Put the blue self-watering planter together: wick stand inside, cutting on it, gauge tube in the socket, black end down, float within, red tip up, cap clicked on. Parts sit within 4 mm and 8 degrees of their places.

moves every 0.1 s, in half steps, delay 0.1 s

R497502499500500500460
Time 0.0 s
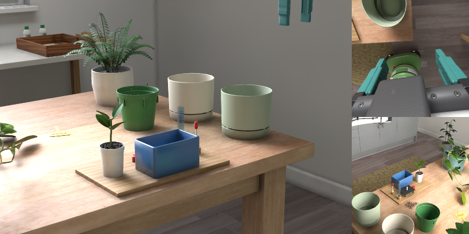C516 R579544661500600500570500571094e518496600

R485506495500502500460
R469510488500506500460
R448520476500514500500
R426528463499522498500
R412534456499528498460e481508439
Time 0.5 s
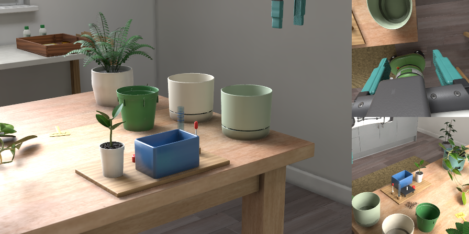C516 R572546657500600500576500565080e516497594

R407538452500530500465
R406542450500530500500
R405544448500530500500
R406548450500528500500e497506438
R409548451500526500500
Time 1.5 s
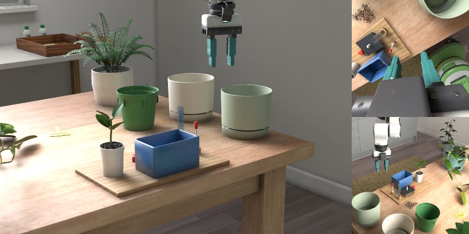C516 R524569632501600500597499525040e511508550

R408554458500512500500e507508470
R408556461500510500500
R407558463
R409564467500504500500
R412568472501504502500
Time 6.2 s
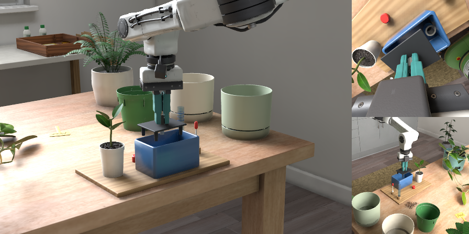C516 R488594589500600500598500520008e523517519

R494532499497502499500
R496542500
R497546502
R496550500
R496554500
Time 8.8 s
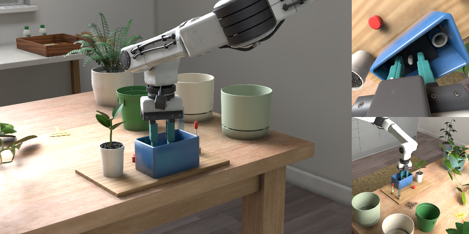C516 R488610589500600499598500520028e525526523

R499410487523502502540e528456427
R499410472531502504540e552464405
R497416457535502507540e570478400
R491424444536502506540e582490405
R481438432538502505537
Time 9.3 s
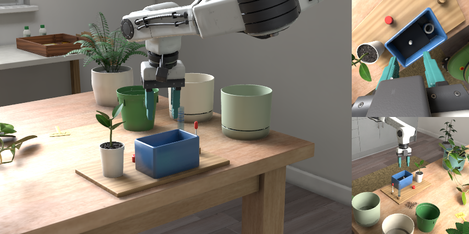C516 R488587584496598520598500518054e534519504

R471454422536502506500
R455480420536502506500
R441504424536502506500
R431530437536502506500e536556501
R424548453536502506500e515558521
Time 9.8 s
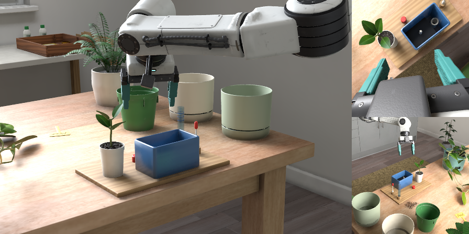C516 R480576564492585552599499516091e552527492

R422566480536502506500e497562542
R426578506535502507500e488562557
R440578532533500508500e487560559
R455570549529500505500
R470554547519500505500
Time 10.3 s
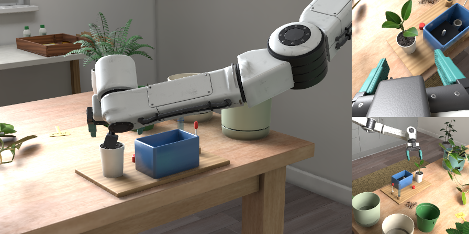C516 R462591562490563577599499514091e546543507

R480538536511500503500
R488522519
hold
hold
hold
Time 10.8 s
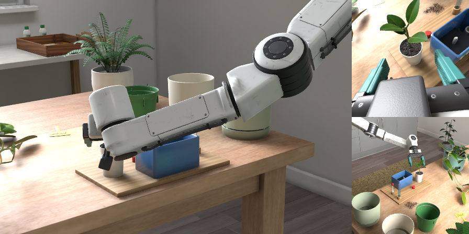C516 R459598569488555583599500514091e543548517

hold
hold
R493510497
hold
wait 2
R489514509500500500490
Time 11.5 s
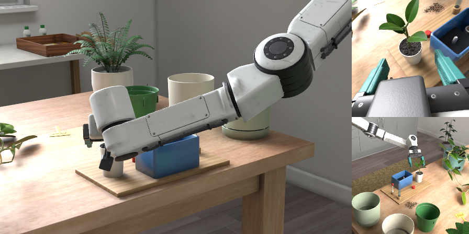C516 R460598569488555583599500514091e543548517

R489522523
R485532537
R484536543
R485538544
R485536540
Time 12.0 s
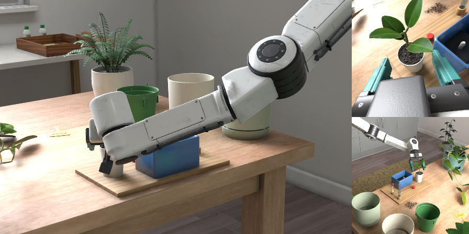C516 R458603578488555583599500514081e541550522

R485532533
R487526525499500498460
R488518512499500498460
R490512504500500500460
R492510498500500500460
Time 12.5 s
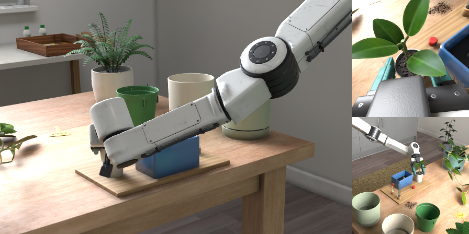C516 R457608585488555583599500514060e538551529

R492510498502500499490
R492510498502500499490
R492510498499500498490
hold
hold
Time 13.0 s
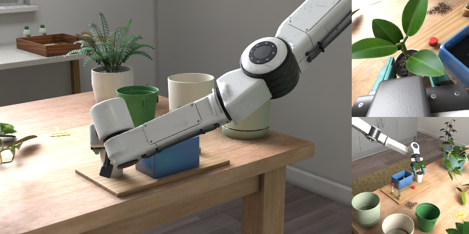C516 R457608585488555583599500514058e538551529

hold
hold
R492494498
R492476498500496500500e535500446
R494448494500486500500e553502423
R501432490502478499500e572506411
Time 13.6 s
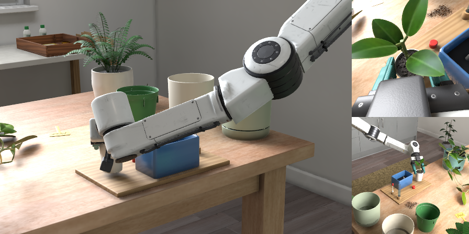C516 R457604584486555582599500517058e540551526

R514420492502472499500e582506407
R527418498502470499500e586500412
R546428507503472501500e589498419
R562444516503474501500e588496429
R572468526502476499500
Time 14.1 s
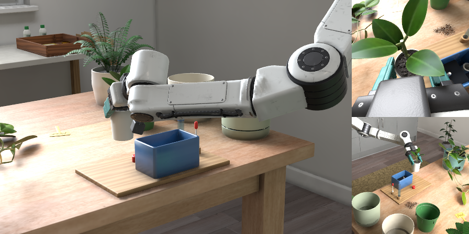C516 R466583584465555576591500542058e556551506

R577492530502476499500
R573516530502480499500
R559530527502482499500
R535536518499488498500
R514532508499494498500
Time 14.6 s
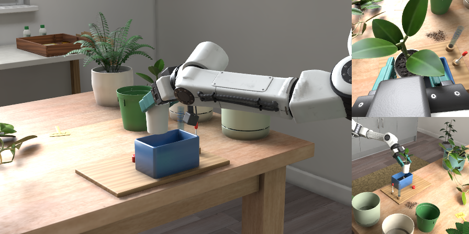C516 R485584591450554568580500560058e574554498

R503522501
hold
R496506500500500500500
hold
hold
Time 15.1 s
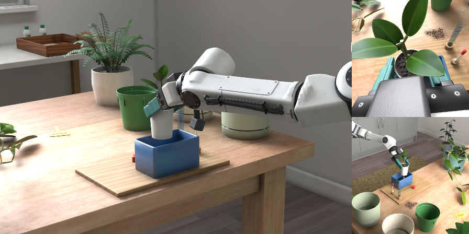C516 R486587591449554566579500561058e576556499

R496518498
R497532495
R495540496
R496540498
R497538499
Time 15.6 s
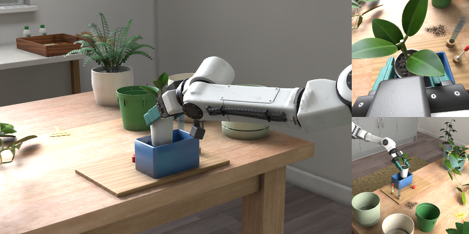C516 R486592591449554567579500561058e577557500

R496536498
R496532498
R494526499
hold
R497510499
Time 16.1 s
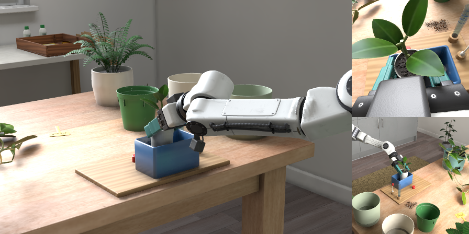C516 R486599591449554567579500561058e578560502

hold
hold
R496506498499500498522
hold
R494506499
hold
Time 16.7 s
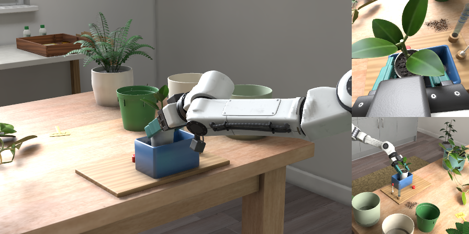C516 R486599591449555566579500561058e579560502

hold
hold
hold
hold
R504496488
R516486476
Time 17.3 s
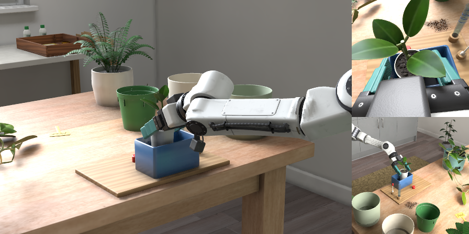C516 R486599591449555566579500561080e578560502

R523478465
R527476464500500500464
R533482477498496497500e545476466
R542492495495492491500e542486477
R556496515491486485500e548508498
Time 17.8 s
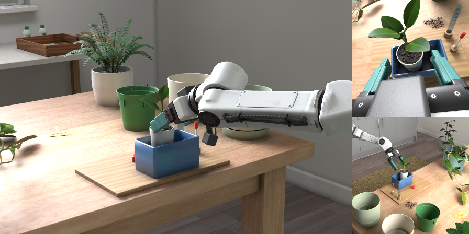C516 R493593584448556565578500562080e586555495

R569494532488482481500e554532523
R566490551486478481500e541552548
R557486566485478479500e514566572
R537482578485478479500e479572600
R517482586485478479500e454574624
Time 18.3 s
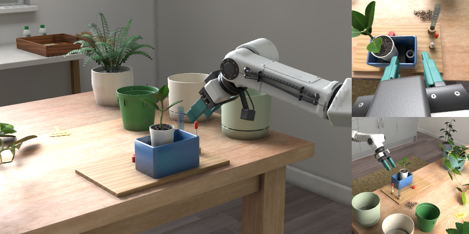C516 R509590592448568552568497573044e593564503

R499484583486480481500e449566639
R485488575488482484500e461556646
R479490565490484487500e478546647
R481496549492490491500e501534631
R483502534495494491500e504518591
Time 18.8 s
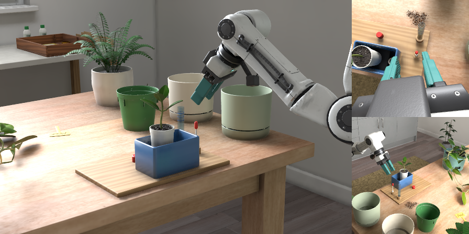C516 R511584613452582532552497586044e583580539

R483506527496494493500e489504551
R482506525494494494500e467494518
R481504526495494496500e452488502
R481502526497496495500e446484496
R478506530496494493500e439478500
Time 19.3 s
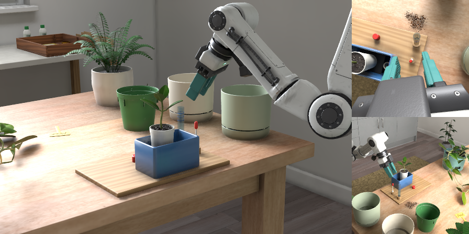C516 R509584620455586526547498588044e576581550

R466516540494490490500e424470514
R459526544494488490500
R468530532495492491500
R482530513497496495500
R490520504499498498500
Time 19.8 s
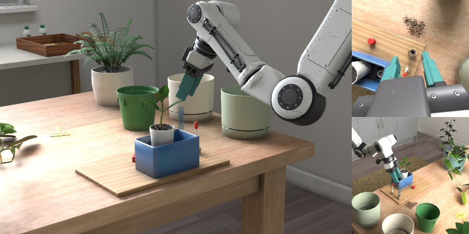C516 R501588630461590517539500592044e558573553

hold
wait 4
R497504502
hold
hold
R494516501500500500492
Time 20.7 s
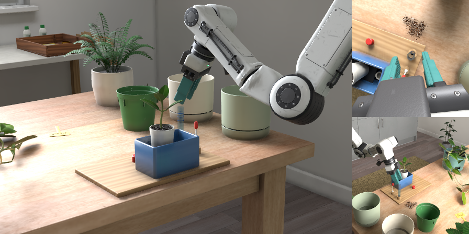C516 R500590631461591516538500593044e558573554

R492528502
R489540505
R486544504
R488538503
R492526502
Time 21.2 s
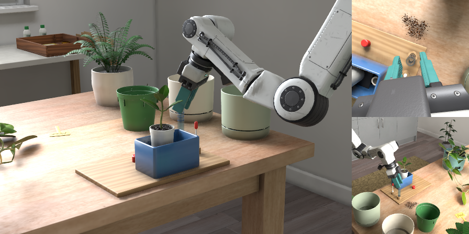C516 R499598631461591516538500593036e560575554

R494516501
R496510500500500500464
R496508500
hold
hold
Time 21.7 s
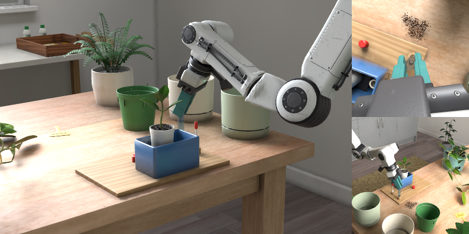C516 R498600631461591516538500593018e561575555

R498490501
R498472501
R496452498497494499500e467482504
R495440491492486498500
R495428477487478498500
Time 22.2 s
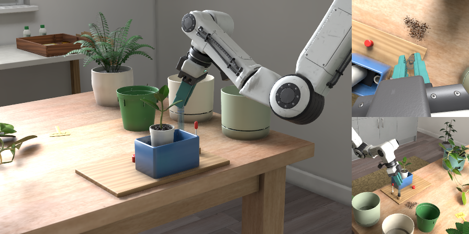C516 R498592631460591514535501594017e558573555

R494422468487474498500e438460510
R495438465490476499500e410428473
R495464461489482497500e401406446
R493482455489484497500e417406445
R496486455491484496500e434416458
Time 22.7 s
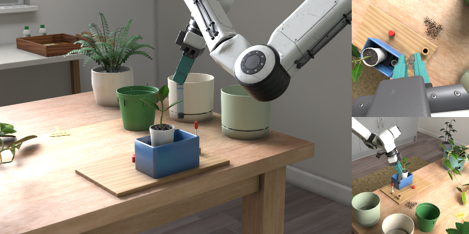C516 R498576622459591496516511598017e538558550

R497494445491480496500e447422460
R497506434488476496500e460430461
R495524435486474497500e476450472
R498540447486476497500e487472487
R499552468489480497500e490484499
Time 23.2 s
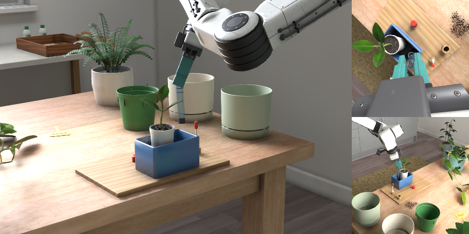C516 R497576609463591481498520598017e526540537

R498556485493486500500e489488509
R497552495497492499500e489486509
R497542499e490484506
R497524502e493488507
hold
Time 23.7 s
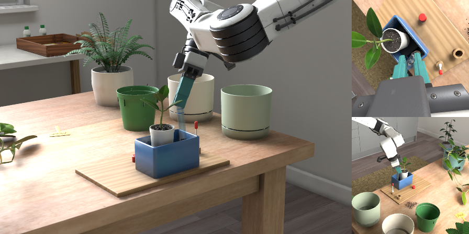C516 R498588604466590472487525596017e524536537

R497504499
hold
R496506500
R494512499e495496510
R494518499e491490508
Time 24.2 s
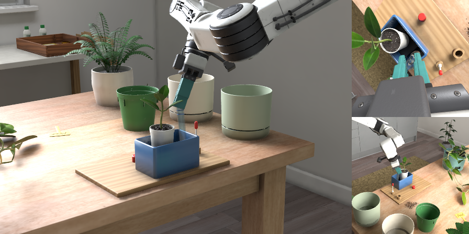C516 R497589604466590472488525596017e524535537

R494514501e489486509
R496508505e488484512
R495506508500500500500e488482515
Re487482513
R497506499503500501500e491484501
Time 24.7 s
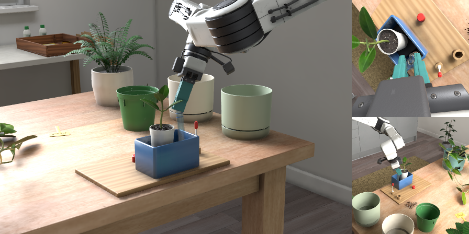C516 R497590604466590472487526596017e522532537

R499506494509500504500e499488484
R501506486519500507500
R504508479525500510500
R506508475528500511500
R505506478527500509500
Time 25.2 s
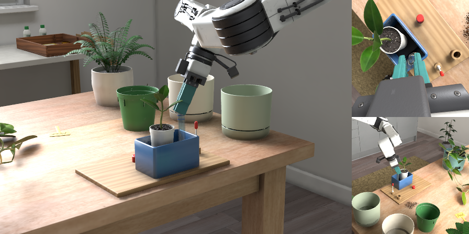C516 R498591601461591485487511599017e525531528

R502506485517500504500
R499506494506500501500
hold
hold
R497520499e495498508
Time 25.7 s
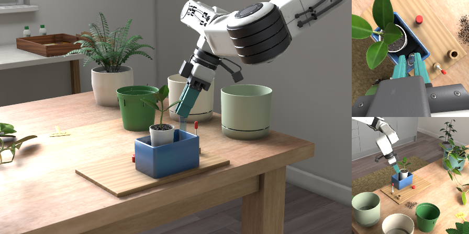C516 R499591598458590494486500599017e531533518

R497534499
R497538499
R496534500
R496522500
hold
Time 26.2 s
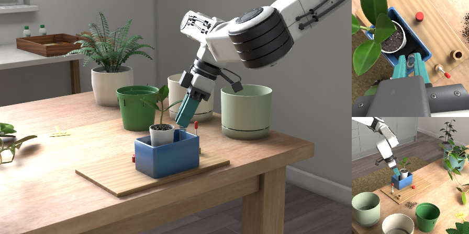C516 R499598598458590494486500599017e532535519

hold
R497506499500500500519
hold
hold
R496504500
hold
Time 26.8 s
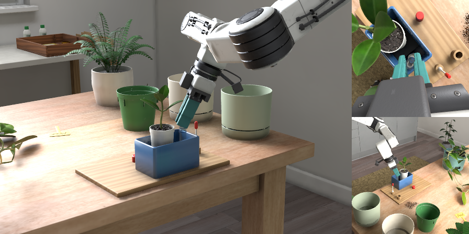C516 R499598598457590494486500599017e532536519

hold
hold
hold
R501488502
R507470503
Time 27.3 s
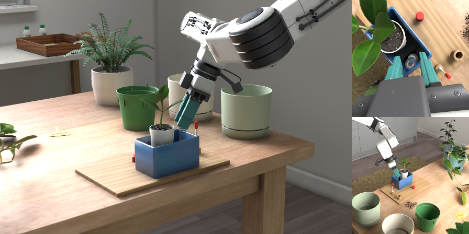C516 R499598598457590494486500599036e532536519

R512458516501492497500
R516458530501482494500e472496543
R527470556500474493500e465508576
R532488574502470492500e459508601
R531520577502468492500e459500605
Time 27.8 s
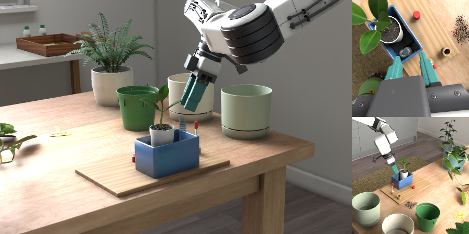C516 R504588605461592490475500597036e528535526

R520544563502470492500e467496591
R508550540501478494500e484504562
R499544517502486496500e499512533
R498526504
hold
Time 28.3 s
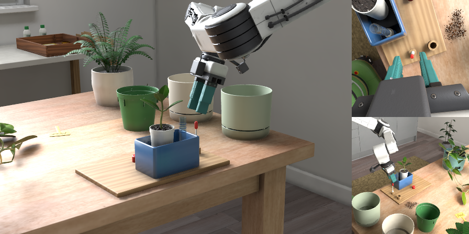C516 R509596618470594484454500589036e522536544

R496506500
hold
R496506500500500500491
R494518499
R492532498
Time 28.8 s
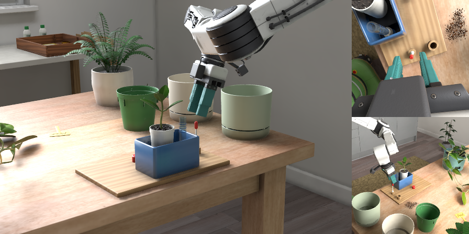C516 R509597618470594484453500588036e523537544

R490538499
R493534500
R494522499
R496510500500500500473
R496506500
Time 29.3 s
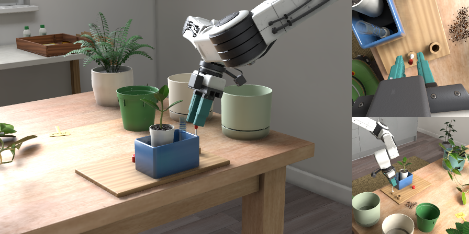C516 R508604618470594484453500588027e525540544

hold
R497506499
hold
hold
R497488499
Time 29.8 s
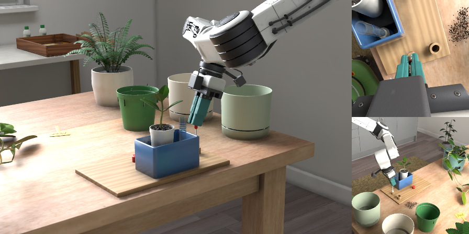C516 R508604618469594484453500588008e525540544

R497466499
R495442496500492500500e479468508
R493424493499482498500e463438513
R491410485499476498500e453406512
R486402473499472498500e454384505
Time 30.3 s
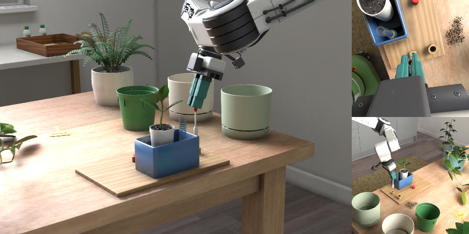C516 R508589617471594481446500584008e521533543

R479406459500474500500e463374490
R473418444500476500500e478380471
R469450434499480498500e495420458
R468482433499482498500e509470454
R475512452499488498500e509492469
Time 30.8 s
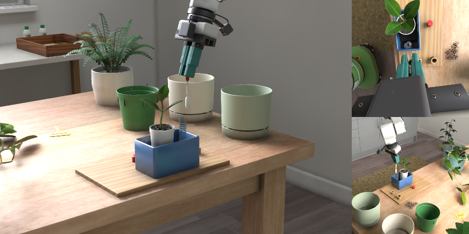C516 R502569603476594475429500571008e514505536

R483526473500494500500e504498488
R491522489
R496510498500498500500
hold
hold
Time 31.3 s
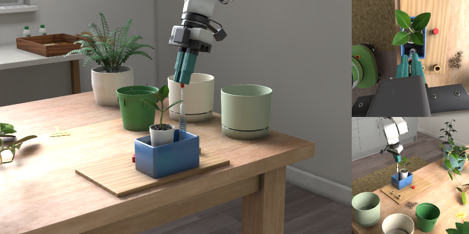C516 R500571598477594474426500567008e516506530

R496512500
R496522500
R496532500
R496538500
R496548500
